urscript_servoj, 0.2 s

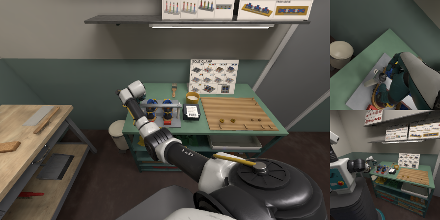R joints 48 -7 54 -19 -68 27, 684 -193 151, 1 4 -100, 93 -36 0, 21, tips 16 21 107, 17 72 107, 6 43 72, -10 41 62, -22 40 57. Torso joints 455. Base. Head -30 45. Camera 64 -43 710, 61 -35 -71, -50 -87 0
servoj([0.8341, -0.1230, 0.9467, -0.3296, -1.1847, 0.4734])
rq_move(198)
set_thumb([0.016, 0.021, 0.107])
set_index([0.017, 0.072, 0.107])
set_middle([0.006, 0.043, 0.072])
set_ring([-0.010, 0.041, 0.062])
set_little([-0.022, 0.040, 0.057])
set_torso([0.455])
set_base([0.000, 0.000, 0.0000])
set_head([-0.5242, 0.7845])

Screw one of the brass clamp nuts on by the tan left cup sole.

servoj([0.8372, -0.1002, 1.0367, -0.3171, -1.2920, 0.4492])
set_middle([0.006, 0.043, 0.074])
set_ring([-0.010, 0.041, 0.063])
set_little([-0.022, 0.040, 0.058])
set_base([0.000, 0.000, 0.0001])
set_head([-0.5223, 0.7844])
